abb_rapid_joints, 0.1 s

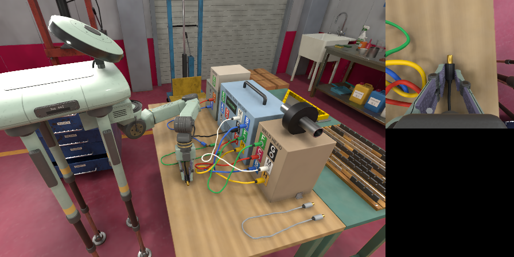R joints -11 91 71 139 80 88 162, 364 -316 843, -9 -25 -97, -93 37 -1, 21. Torso joints 564. Base. Camera 63 -882 1549, 41 71 -57, 86 -50 0
MoveAbsJ [-10.7,90.6,70.9,139.3,80.3,87.7,161.6], vmax, fine, tool0;
g_MoveTo 20.6;
Set_torso [563.6];
Set_base [0.0,0.0,0.0];

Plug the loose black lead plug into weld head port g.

MoveAbsJ [-10.5,91.2,69.4,138.7,78.4,88.2,161.7], vmax, fine, tool0;
g_MoveTo 0.1;
Set_base [0.1,0.0,0.0];
